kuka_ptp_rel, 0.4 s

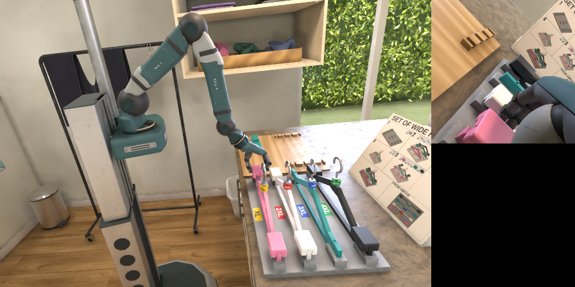R joints 17 43 130 -30 -4, 497 -122 92, -1 -4 -100, 97 -25 0, 38, tips 15 19 124, 21 72 125, 4 72 125. Torso joints 852. Base. Camera 169 -946 603, 18 90 -39, 97 -24 -10

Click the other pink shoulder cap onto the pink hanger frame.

PTP_REL {A1 -0.10, A2 0.89, A3 -0.34, A4 -0.11, A5 -0.47}
GRIP(23.4)
